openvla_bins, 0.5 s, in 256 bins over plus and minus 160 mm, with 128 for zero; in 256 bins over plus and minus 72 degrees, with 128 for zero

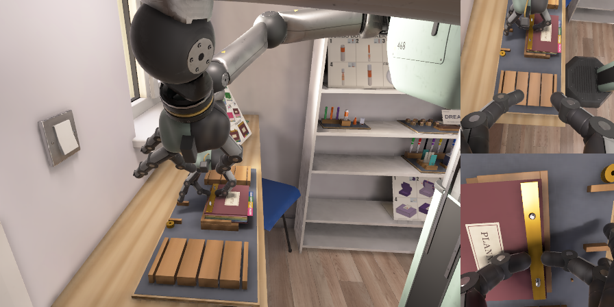R -49 116 764, -1 95 31, -100 -3 7, 10, tips 0 -16 129, 23 82 142, 0 12 131, -23 83 143. L -41 21 455, 5 54 84, 100 3 -8, 31, tips 0 25 145, 23 -102 129, 0 -24 147, -23 -103 129. Base. Camera 455, 0 -92 -38

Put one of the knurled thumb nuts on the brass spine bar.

128 124 126 128 126 127 36 128 123 129 128 134 125 128 134 129 128 134 125 117 138 152 120 130 130 63 128 128 128 128 128 128 128 128 128 128 128 128 128 128 128
